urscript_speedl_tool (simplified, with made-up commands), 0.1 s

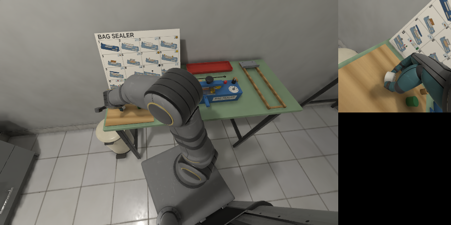R -246 562 400, -5 100 -1, -21 0 98, 13, tips 13 21 104, 13 54 105, 5 38 52. Base. Head -25 57. Camera 1374, 0 84 54, 100 0 0

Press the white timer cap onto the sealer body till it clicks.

speedl(in_tool([0.007, 0.003, -0.001, -0.01, -0.71, 0.01]), a=5)
rq_move(255)
set_thumb([0.000, 0.000, 0.000])
set_index([0.000, 0.000, 0.000])
set_middle([0.000, 0.000, 0.000])
set_base([0.000, 0.000, 0.00])
set_head([0.00, 0.00])
